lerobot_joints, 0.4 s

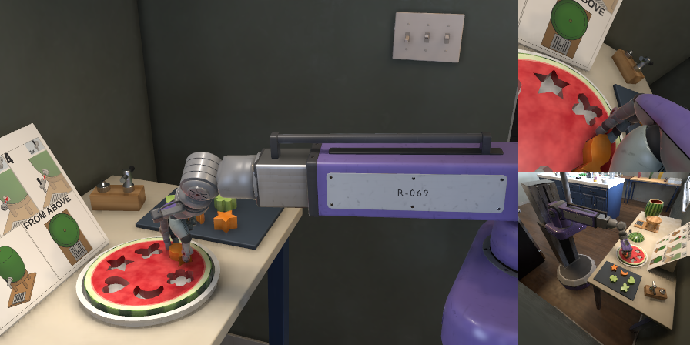R joints -19 87 65 -30 -62 51, 672 141 47, 0 -4 -100, 91 -41 1, 44, tips 15 16 122, 24 75 123, 6 75 123, -8 29 66, -17 31 59. Torso joints 580. Base. Camera 40 841 638, 48 -77 -42, -85 -52 -2
{"j1.pos": -19.2, "j2.pos": 86.6, "j3.pos": 65.3, "j4.pos": -29.8, "j5.pos": -61.8, "j6.pos": 51.2, "grip.pos": 47, "thumb_x.pos": 14.5, "thumb_y.pos": 16.1, "thumb_z.pos": 121.8, "index_x.pos": 24.0, "index_y.pos": 74.8, "index_z.pos": 122.9, "middle_x.pos": 6.0, "middle_y.pos": 74.8, "middle_z.pos": 122.7, "ring_x.pos": -8.1, "ring_y.pos": 29.4, "ring_z.pos": 65.9, "little_x.pos": -17.3, "little_y.pos": 31.3, "little_z.pos": 58.6, "t1.pos": 580.2, "forward.pos": 0.0, "left.pos": 0.0, "turn_left.pos": 0.0}

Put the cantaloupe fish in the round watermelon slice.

{"j1.pos": -19.2, "j2.pos": 85.9, "j3.pos": 65.7, "j4.pos": -30.0, "j5.pos": -61.2, "j6.pos": 51.6, "grip.pos": 48, "thumb_x.pos": 13.8, "thumb_y.pos": 15.4, "thumb_z.pos": 121.8, "index_x.pos": 24.1, "index_y.pos": 75.9, "index_z.pos": 123.0, "middle_x.pos": 6.0, "middle_y.pos": 75.7, "middle_z.pos": 122.7, "ring_x.pos": -8.6, "ring_y.pos": 29.4, "ring_z.pos": 65.4, "little_x.pos": -16.3, "little_y.pos": 31.3, "little_z.pos": 58.6, "t1.pos": 580.2, "forward.pos": -0.1, "left.pos": 0.0, "turn_left.pos": 0.0}
